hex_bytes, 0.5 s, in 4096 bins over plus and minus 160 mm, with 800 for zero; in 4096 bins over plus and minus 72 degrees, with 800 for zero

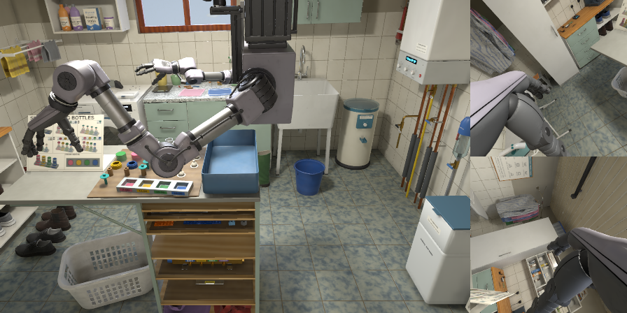R -455 392 1609, -87 48 6, -41 -65 -64, 96, tips 15 -12 123, 26 105 124, 5 106 125, -11 40 66, -27 37 60. L -496 380 794, 0 100 0, 100 0 -2, 96, tips 15 12 123, 26 -105 124, 5 -106 125, -16 -106 122, -40 -102 103. Base. Camera 851, -1 47 88, 100 3 0

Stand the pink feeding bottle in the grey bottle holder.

9313779BAADA930A0A000800800800800800800800800800800800800800800800800800800800800800000800800800800800800800800800800800800800800800800800800
